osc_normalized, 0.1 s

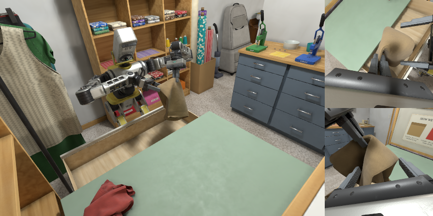R 460 23 1001, 83 51 -23, 56 -75 36, 110. L 494 110 1035, 44 -44 -78, -87 -42 -26, 8. Base. Camera 1253 -518 1523, -68 46 -57, 60 80 -7

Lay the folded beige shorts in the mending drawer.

[0.017, 0.008, -0.008, 0.000, 0.000, 0.000, -0.99, 0.000, 0.000, 0.000, 0.000, 0.000, 0.000, 0.92, 0.000, 0.000, 0.000]
